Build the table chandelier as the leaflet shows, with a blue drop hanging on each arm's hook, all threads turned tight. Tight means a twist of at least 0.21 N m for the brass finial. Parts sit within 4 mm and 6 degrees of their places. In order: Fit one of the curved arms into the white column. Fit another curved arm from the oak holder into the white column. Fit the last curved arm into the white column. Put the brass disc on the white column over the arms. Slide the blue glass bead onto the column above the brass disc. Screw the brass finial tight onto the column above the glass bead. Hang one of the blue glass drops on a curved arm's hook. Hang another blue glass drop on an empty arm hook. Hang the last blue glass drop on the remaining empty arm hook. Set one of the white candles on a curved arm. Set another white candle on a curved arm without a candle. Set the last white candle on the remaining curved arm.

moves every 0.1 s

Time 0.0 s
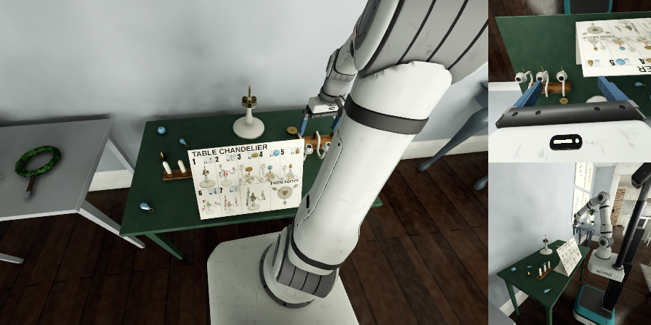C553 R564626378500600499402500483110e541516304 E490554

R500500500500500500460
R500499505500500500460
R501497514500500500460
R502500523500501500460
R505507530500502500460
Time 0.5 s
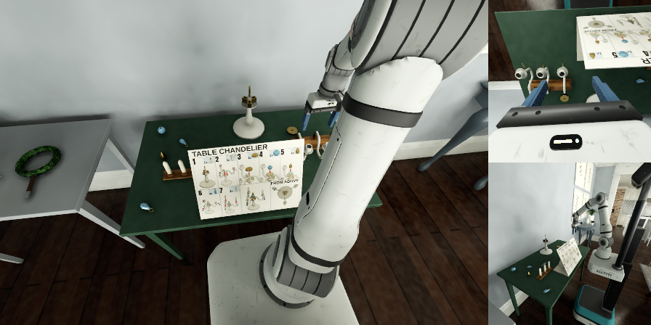C553 R565625384500600499401500483084e542517307 E490554

R508518529501503500460
R511528524501504500460
R512536512501504500463
R512541501
R511539492
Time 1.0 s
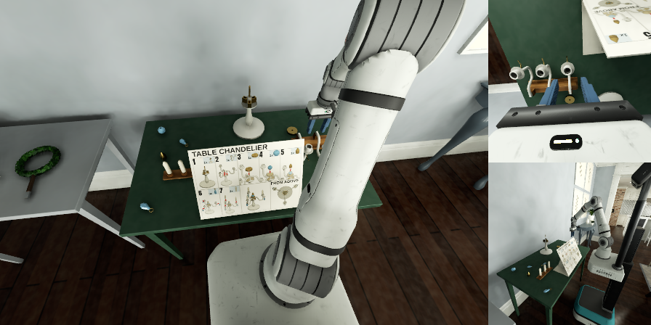C553 R570642392500600500401500488039e547524321 E490554

R509532487
R506522486
R503514487
R502507492
hold
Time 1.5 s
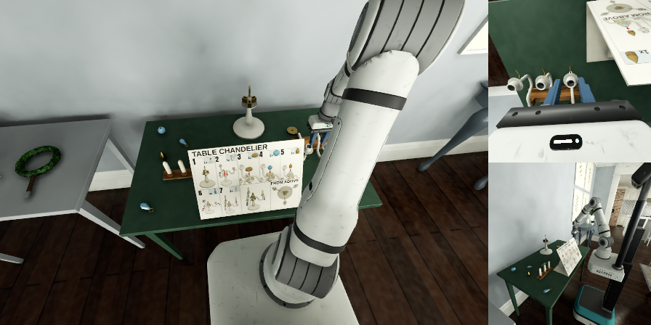C553 R572651386500600500401500488034e550526324 E490554

hold
hold
B503500500
B511500500
B522500500
B532500499
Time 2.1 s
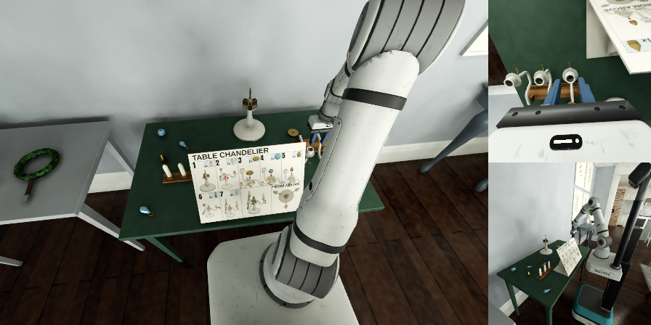C553 R572650386500600500401500488034e550526322 E490554

B540500499
B544500498
B544500498
B541500498
B535500497
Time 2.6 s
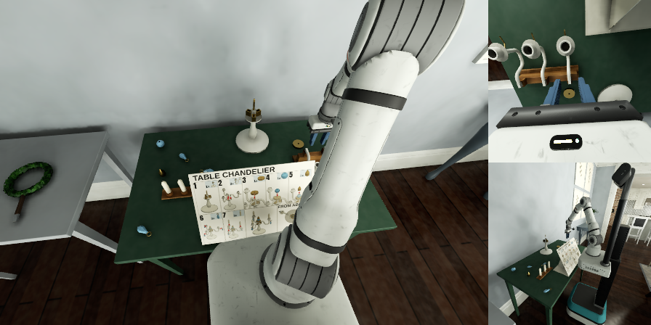C553 R572651386500600500401500488034e550526322 E490554

B526500497
B515500497
hold
hold
hold
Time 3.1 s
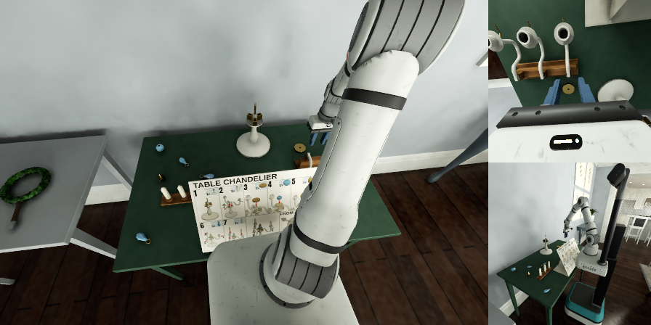C553 R572650386500600500401500488034e550526324 E490554

hold
R501510500 B500500500
R502521499
R503530500
R503532500
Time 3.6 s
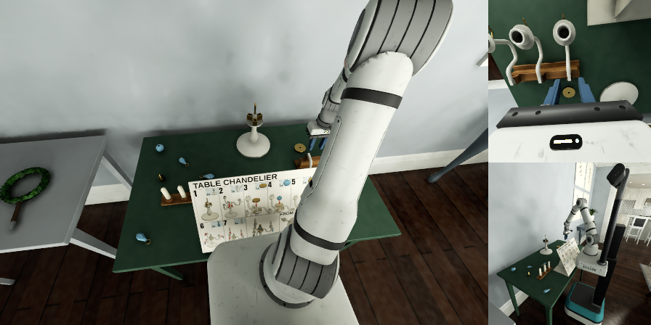C553 R573659386500600500401500488034e552529327 E490554

R503525500
R502516500
R501507500
R500504500
hold
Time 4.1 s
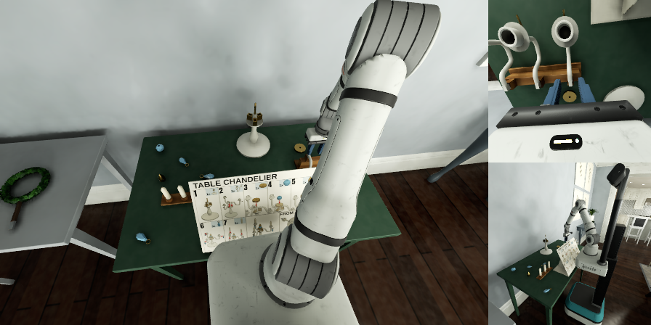C553 R574666386500600500401500488034e554533332 E490554

hold
hold
hold
R500507500
R500515500
R500523500
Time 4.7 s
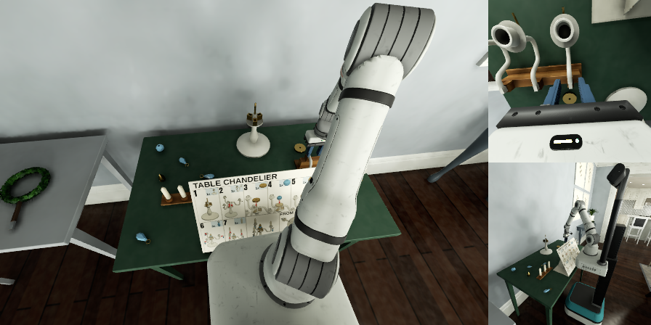C553 R574670386500600500401500488034e555535334 E490554

R500525501500500499500
R500523500
R500519500
R501513500
R501509500
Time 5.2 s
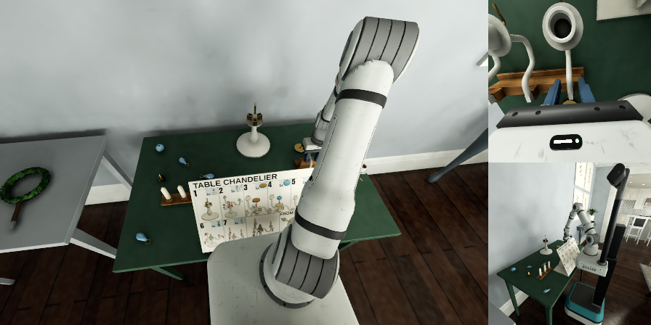C553 R574679386501600500401501488034e557541340 E490554

R500504500
hold
hold
R500500500500500500466
hold
hold
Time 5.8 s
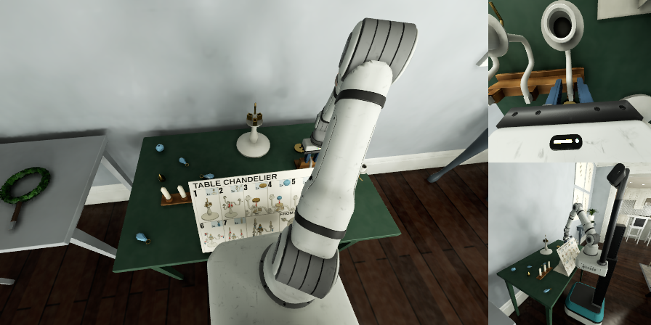C553 R574680386501600500401501488024e557541341 E490554

hold
hold
hold
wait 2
R500491500
R500481500
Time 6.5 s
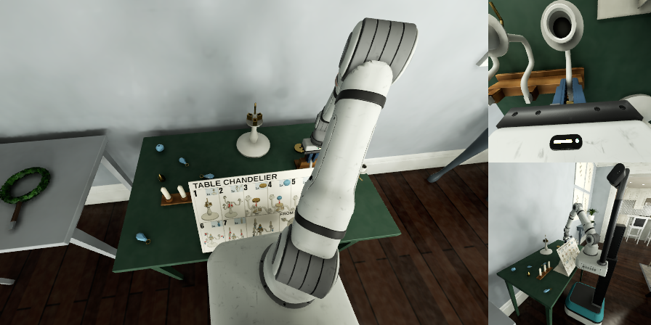C553 R574679386500600500401500488011e557541340 E490554

R499471501500501500500
R498467502500504500500
R495464506500511500500
R491463509500519500500
R486463512499525501500
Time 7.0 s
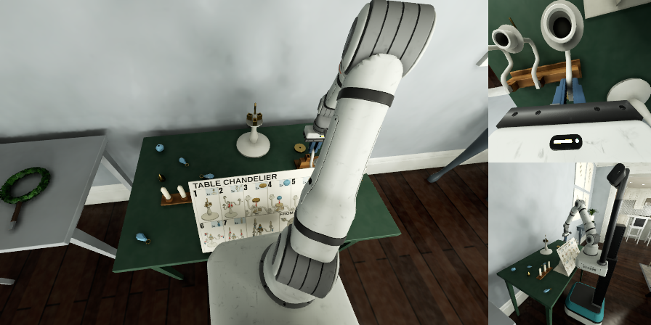C553 R572663388501600500400501503011e552532332 E490554

R483463514499528501500
R479464515500529501500
R476466514500529500500
R470469513500529500500
R465470514499529501500
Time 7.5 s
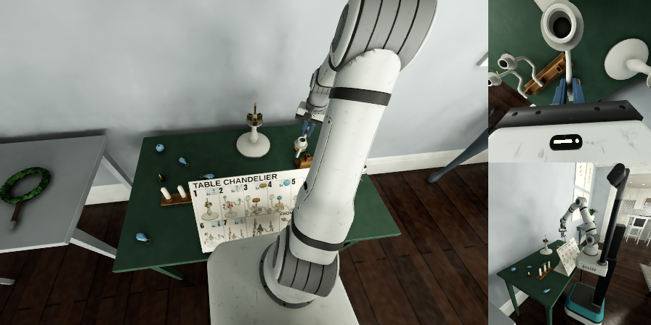C553 R561646395500600499414501550011e544527326 E490554

R459473513499529501500
R453476513500530501500
R447480511500530501500
R442482511500530501500
R438486510500529501500
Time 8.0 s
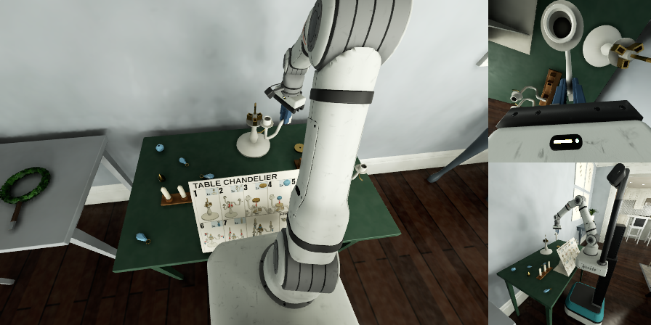C553 R537634402499600499450501587011e534525324 E490554

R435490511500529501500
R437495513500529502500
R442499517500530502500
R452505524500530502500
R461510531500529501500
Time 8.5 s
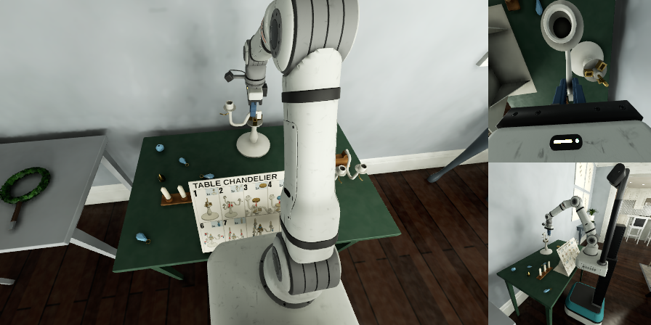C553 R507632410498600499499501600011e522529330 E490554

R473514537500527501500
R483515539500525501500
R492514536500521501500
R497512531501516501500
R500508522501511501500
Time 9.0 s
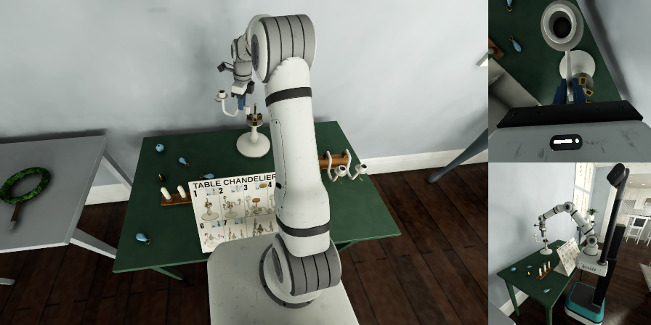C553 R498639426498600499536502593011e517542344 E490554

R501504513501506500500
R501501507501503500500
R500501504
R500501503500501501500
hold
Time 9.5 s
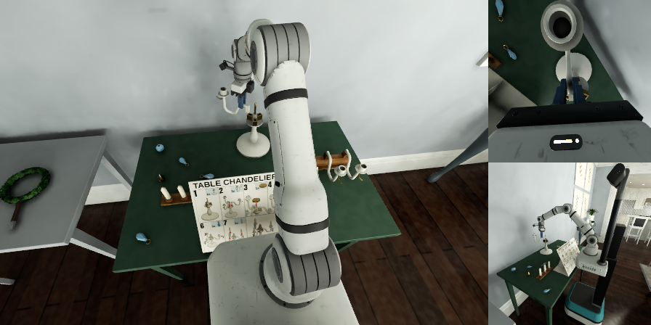C553 R498641432497600500544501590011e517545347 E490554

hold
hold
hold
R501499500
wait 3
R501499500500501500500
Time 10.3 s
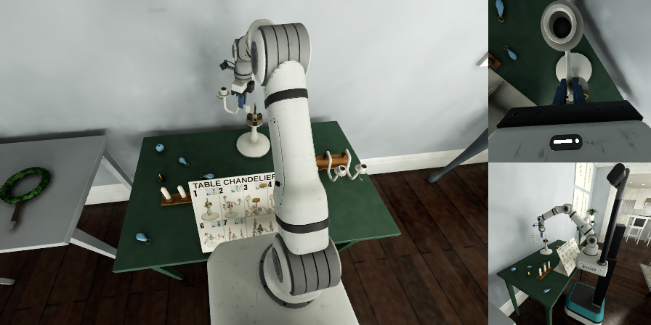C553 R499641432497600500544501590011e517545348 E490554

R502500501
R503501502500501499500
R504502503500502499500
R504502503
R504503503500502500500
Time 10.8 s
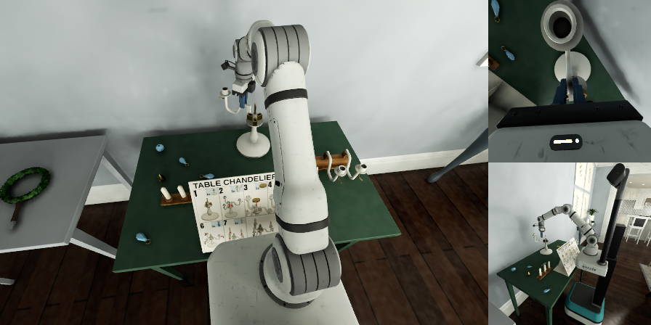C553 R500642433498600500547501589011e518546349 E490554

R504503504500502499500
R504503504500502499500
R503502503
R502503502500501500500
R501504501
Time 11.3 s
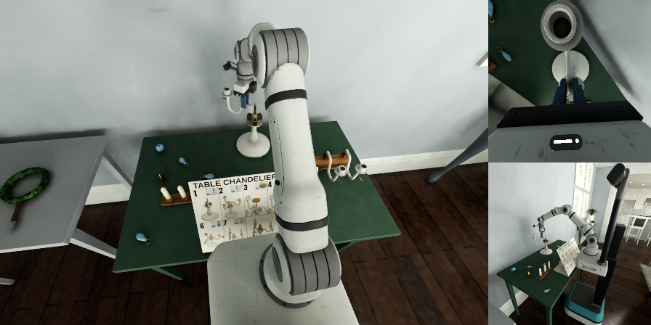C553 R502643435499600500549500587011e518548350 E490554

R500505500
R500505500
R500504499
R500504500
R500504500
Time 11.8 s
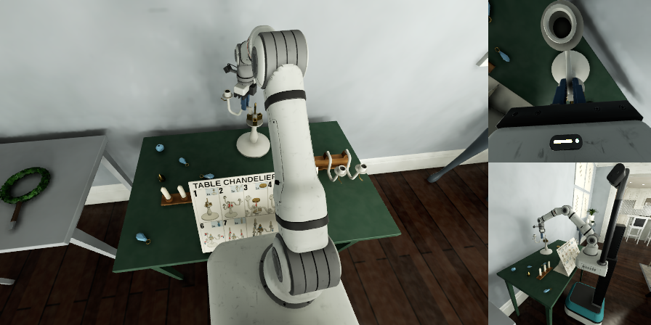C553 R502646435499600500549501587011e518549351 E490554

R500504500
R500505499
R501499499
hold
hold
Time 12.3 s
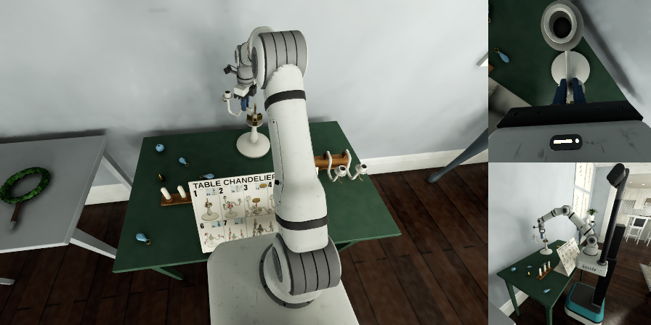C553 R502647435499600500549501587011e518549351 E490554

hold
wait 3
R501502499
R501503499
R501505499
R501499500
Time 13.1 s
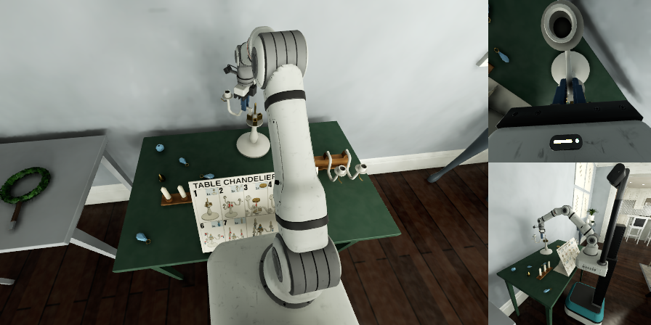C553 R502647435499600500549500587011e518549351 E490554

hold
hold
hold
hold
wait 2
R499498499
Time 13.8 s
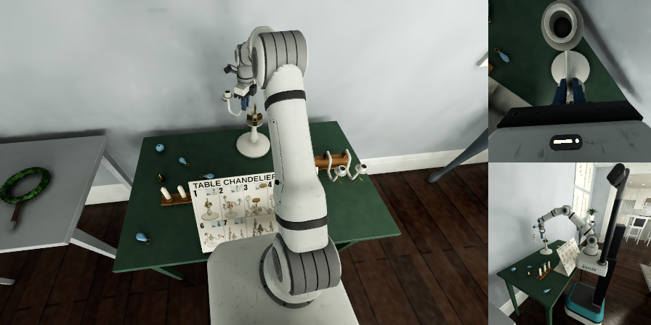C553 R502647435499600500549501587011e518549351 E490554

R499497500
R498497500500499501500
R499500500
R499502500
R500503500
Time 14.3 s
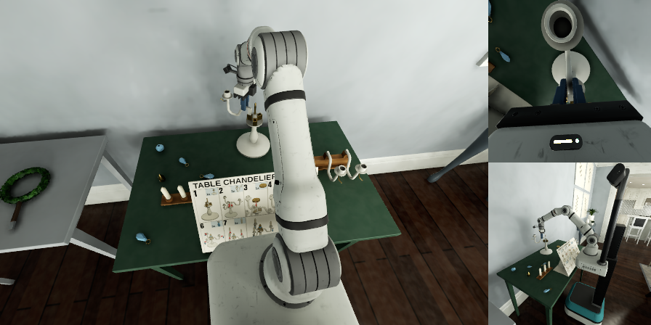C553 R501647435498600500548501588011e518549351 E490554

R500504500
R500505500
R500506500
R500505500
R500506499
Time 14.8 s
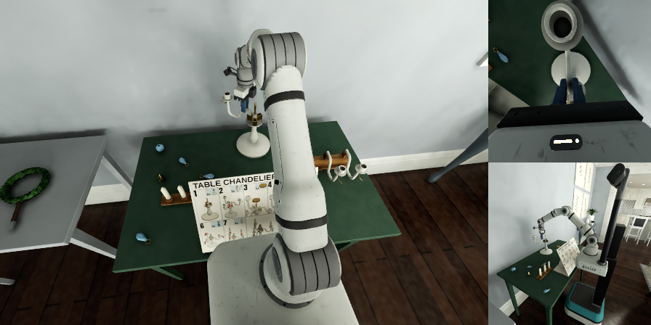C553 R502649435499600500548501588011e518550352 E490554

R500506499
R500506500
R500505500
R500505500
R500504500
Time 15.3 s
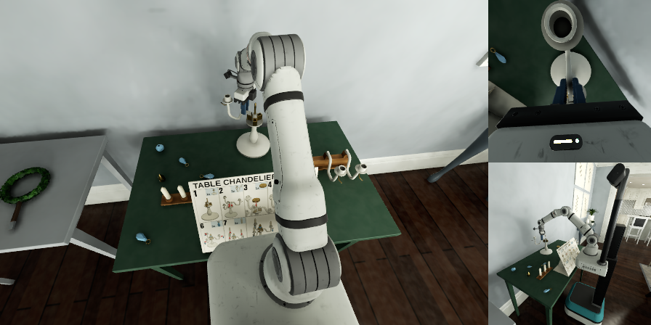C553 R502653435498600500548501588011e518551353 E490554

hold
hold
R500500499
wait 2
R500500500
R500500500499500500518
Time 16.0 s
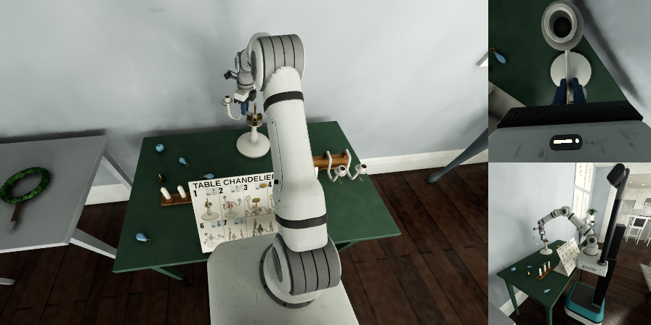C553 R502653435499600500548501588011e517552353 E490554

hold
hold
hold
hold
R500493500
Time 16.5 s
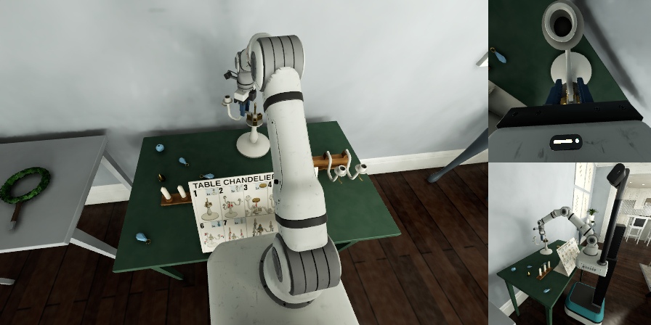C553 R502653435499600499548502588029e517552353 E490554

R500484500501500500505
R499471499501497500500
R498462496500493500500
R500454493500485500500
R503450489500477500500
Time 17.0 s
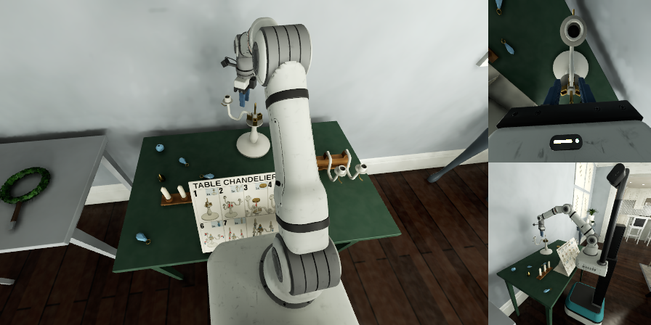C553 R501636433498600500535501594034e518546348 E490554

R509454485500473499500
R514462483500472499500
R523476480499471499500
R532487477499471500500
R542499474500471500500
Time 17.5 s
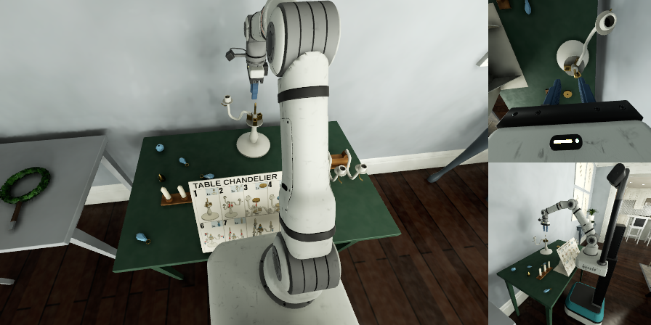C553 R512622423499600499486501599034e523534337 E490554

R548508473500471500500
R553516473500471499500
R556522474500472499500
R556525474500472499500
R556527475500472500500
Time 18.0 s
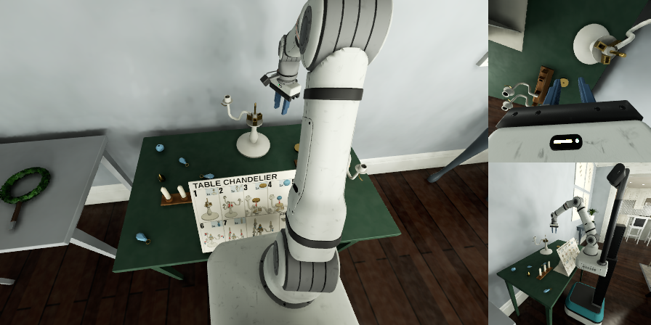C553 R539631410500600499440500580034e534528329 E490554

R556528476500472499500
R556529478500472499500
R555530479500471499500
R555531479499471499500
R555532480499471499500
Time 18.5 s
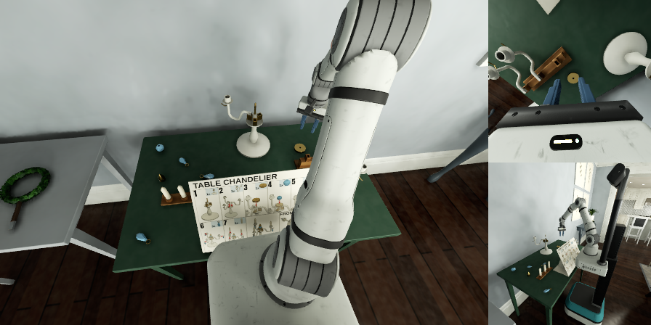C553 R567647399500600499409500542034e546529329 E490554

R554532481500471499500
R551531481500472500500
R546529483500474500500
R539525486500478499500
R532521489500483499500
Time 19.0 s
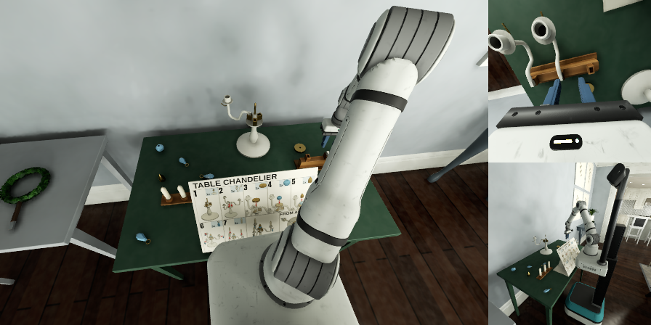C553 R590661390500600499400500499034e560535332 E490554

R522514492500488499500
R514509495500492500500
R507505497
R504503498500498500500
R502501499
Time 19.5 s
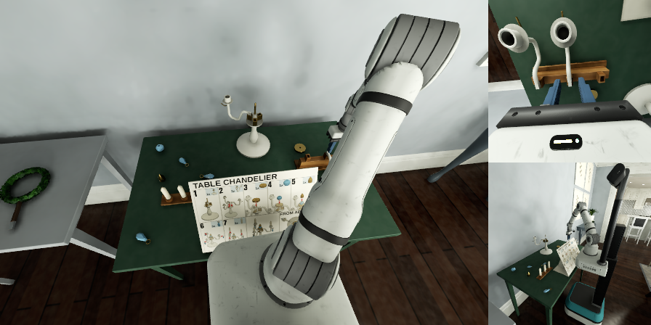C553 R596665388500600499401500489034e565538333 E490554

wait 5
R499500500
hold
hold
hold
R501507501501499500500
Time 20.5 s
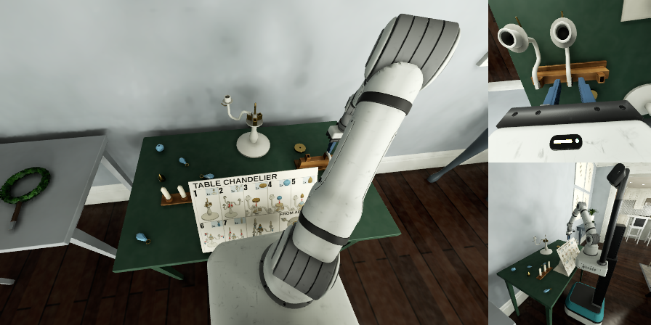C553 R596665388500600499401500489034e565538333 E490554

R501516501
R501524501
R501526501
R501524501500500499500
R500520500
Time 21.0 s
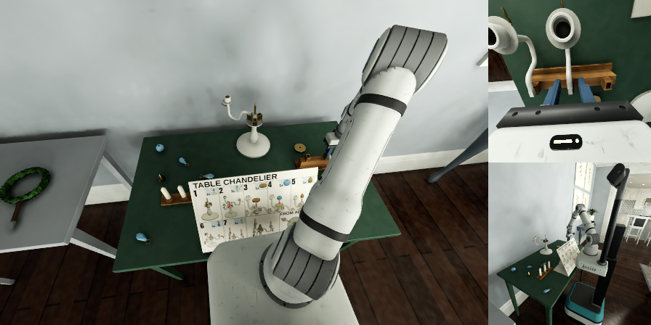C553 R596676389500600500401500488034e568544338 E490554

R500514500
R500509500
R500504500
R500502500
hold
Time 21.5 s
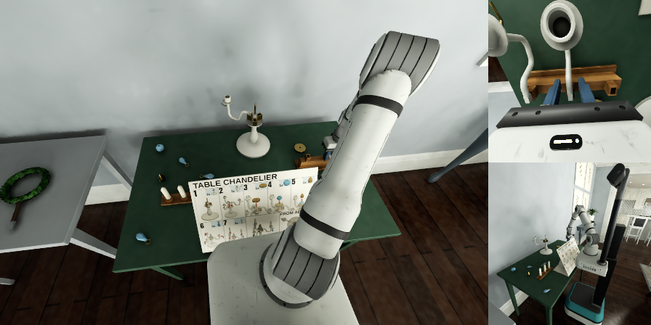C553 R596680389501600500401501488034e569546340 E490554

R500500500500500500466
hold
hold
hold
hold
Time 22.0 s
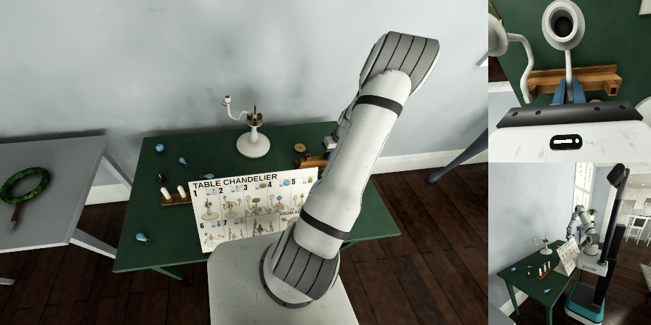C553 R596680389501600500401501488012e569546340 E490554

hold
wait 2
R500491499
R499481499
R499470500500498500500
R498466501500495500500
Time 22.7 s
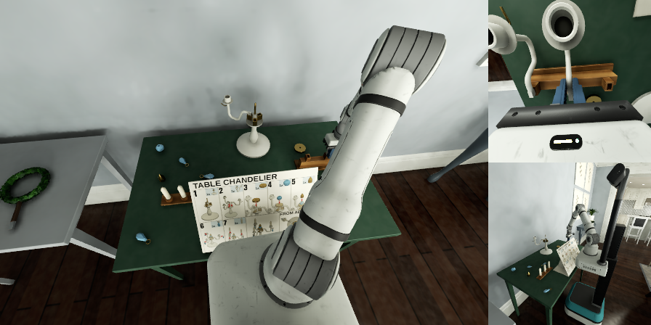C553 R596674389501600500401501487011e567543338 E490554

R495463505500488500500
R491461508500480500500
R487459511500474500500
R484459513499471500500
R480461517499471500500
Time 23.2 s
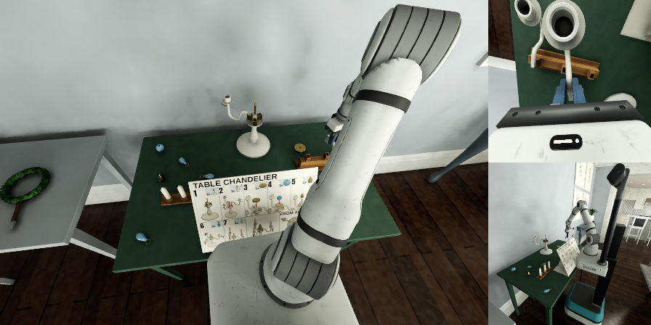C553 R591654393500600500411500454011e560534331 E490554

R477464521499471500500
R472468525500470500500
R467472529500470499500
R460479532500470499500
R455485534500470500500
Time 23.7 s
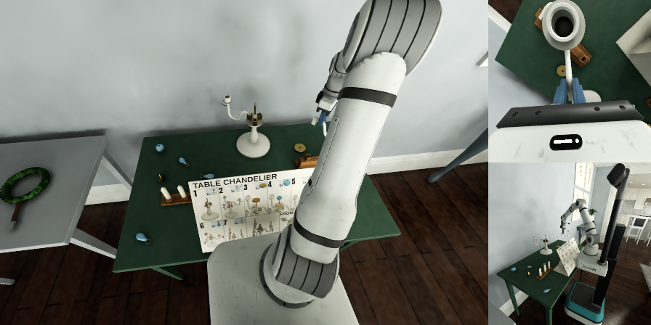C553 R576639407501600500446501416011e551531331 E490554

R452492533500470500500
R450497531500471500500
R449502529500471499500
R449504527500471499500
R450506526500470500500
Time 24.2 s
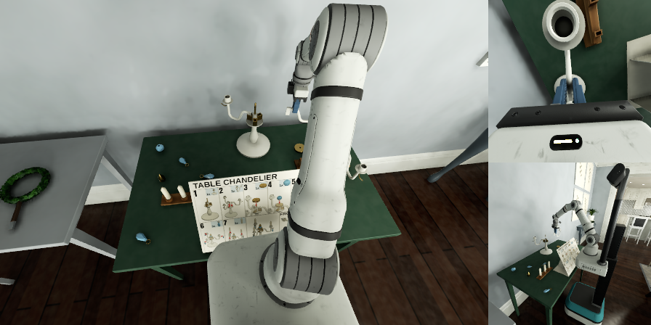C553 R551638422502600500495500400011e540536340 E490554

R451507524500471500500
R455508521501473500500
R460508518501475500500
R467506515501479500500
R474506512500484500500
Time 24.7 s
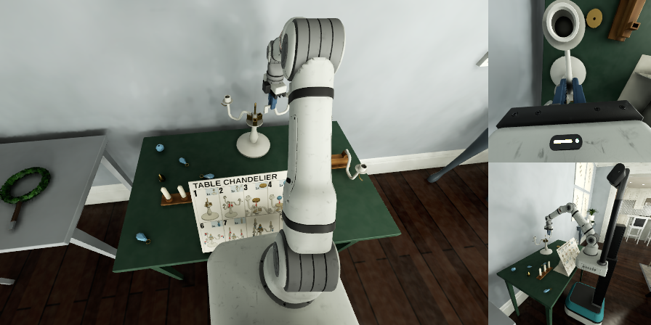C553 R529642432501600501541500409011e530543347 E490554

R483503508500489500500
R491502504500494500500
R496500502501497500500
R497500501501498500500
hold
